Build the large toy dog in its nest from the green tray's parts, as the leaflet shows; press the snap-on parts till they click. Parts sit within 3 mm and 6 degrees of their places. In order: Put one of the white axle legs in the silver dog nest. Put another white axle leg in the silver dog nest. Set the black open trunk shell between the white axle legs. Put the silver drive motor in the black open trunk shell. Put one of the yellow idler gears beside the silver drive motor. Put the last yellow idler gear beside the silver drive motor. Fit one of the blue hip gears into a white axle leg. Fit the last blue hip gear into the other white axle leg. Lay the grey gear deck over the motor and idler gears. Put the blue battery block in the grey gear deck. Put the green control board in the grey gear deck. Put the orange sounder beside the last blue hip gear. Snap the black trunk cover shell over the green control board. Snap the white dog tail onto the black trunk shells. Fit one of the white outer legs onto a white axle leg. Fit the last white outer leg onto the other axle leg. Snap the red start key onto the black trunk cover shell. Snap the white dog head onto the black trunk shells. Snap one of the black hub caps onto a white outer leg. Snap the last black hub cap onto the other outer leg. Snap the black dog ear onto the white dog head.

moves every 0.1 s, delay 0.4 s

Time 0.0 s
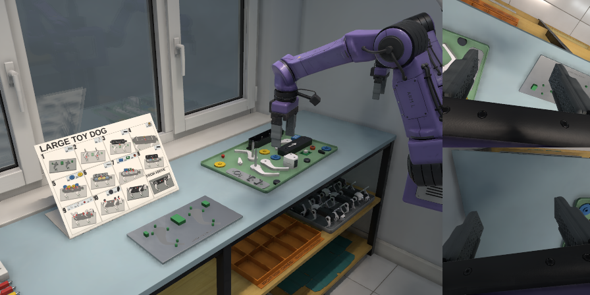C524 R673630682500600500447500415094e665547604 L546621537500600500447500415094e597538477

hold
B501500502
B502500508
B504500517
B506500527
R498499500 L499500499 B508500535
B509500543
R498500499 L499500499 B511501551
R499500499 B513501558
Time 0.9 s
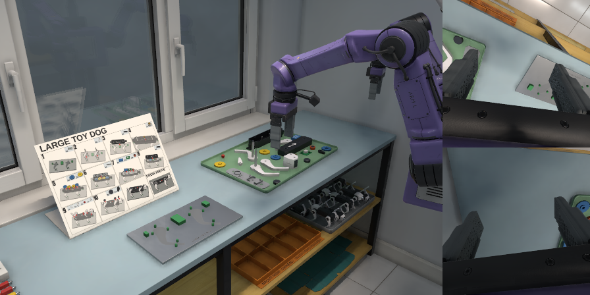C524 R667630683500600500450500414094e662547604 L544621534500600500450500413094e597538476

L499501498 B515501563
B516501568
R499500500 B517501574
B517501579
R499499499 B518502582
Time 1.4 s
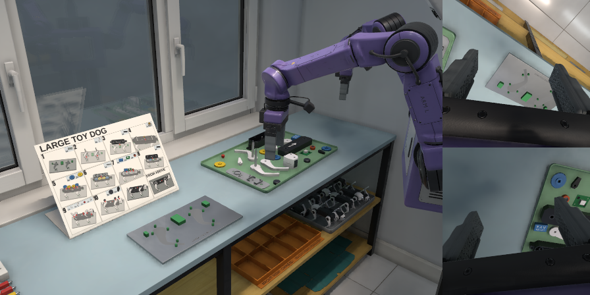C524 R630630682500600500466500406094e641547604 L536621513500600500466500406094e598538467

B519502584
L500500499 B520502584
B520502584
B519502585
B519502583
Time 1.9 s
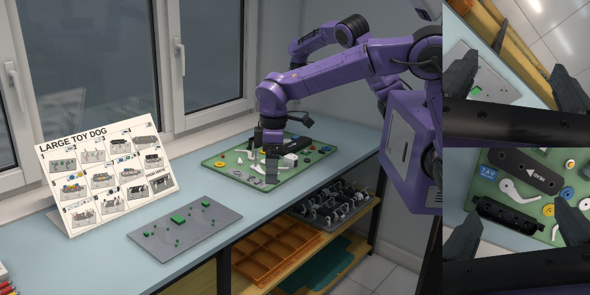C524 R573630668500600500493500400094e607547596 L530621479500600500494500400094e603538453

B518502581
B518502578
B517502574
R501500500 B516501568
B514501563
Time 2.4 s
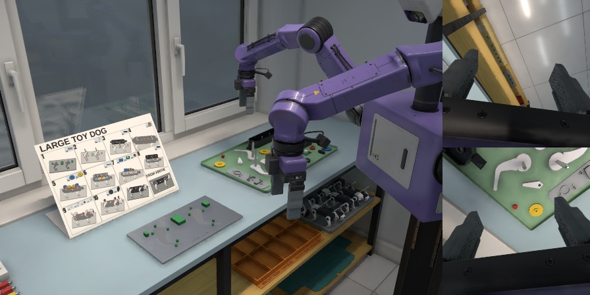C524 R518630634500600500524500403094e572547576 L535622442500600500524500403094e612538438

L501499501 B513501558
R501499501 B511501552
B509501543
B508501535
R501500502 L500499501 B506501527
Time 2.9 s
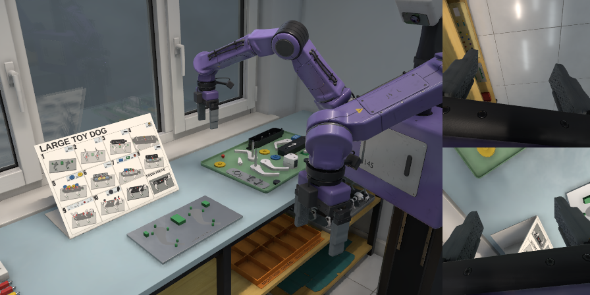C524 R482630595500600500548500412094e549547552 L547622413500600501548500412094e623538429

B504501519
R501500502 L499500501 B502501510
hold
R501500502
hold
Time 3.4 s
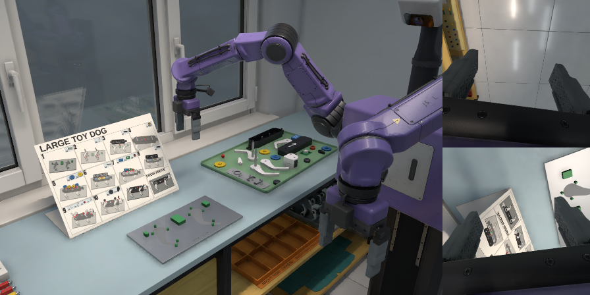C524 R468630571500600500559500419094e539547536 L556622399500600501559500419094e631538425

hold
hold
R503503503 B500500500
R509509509500499500500
R522522523500498500500
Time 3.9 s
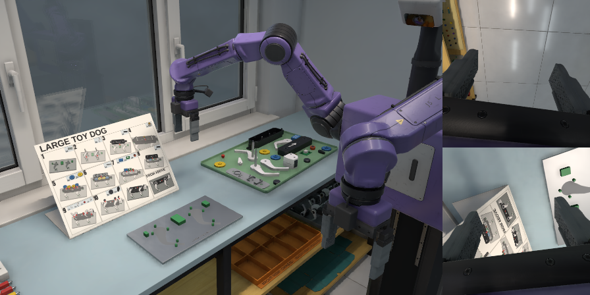C524 R467630570500600500560500420094e538547534 L557622399500600500560500420094e631538425

R536535536500497500460
R551547548500497500460e503496522
R561552554500496500460e503497528
R569550555500495500481e505497533
R574544552500495500500e505499530
R578530548501495500500e505499520
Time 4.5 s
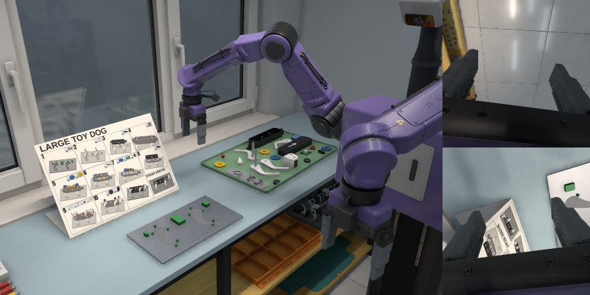C524 R475638578500600500562500421071e539546537 L557622399500600500560500420094e631538425

R579517544501495500500e501500508
R577506539501496500500e500500502
R573501534501496499500e497502501
R557497525501497499500e499501502
R539495516e502499502
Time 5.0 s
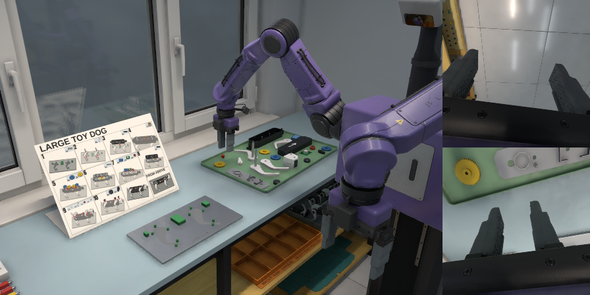C524 R505657600499600499567500426037e540545549 L557621399500600500560500420094e631538425

R520497508e502499502
R509501503e500501502
Re499502501
hold
hold
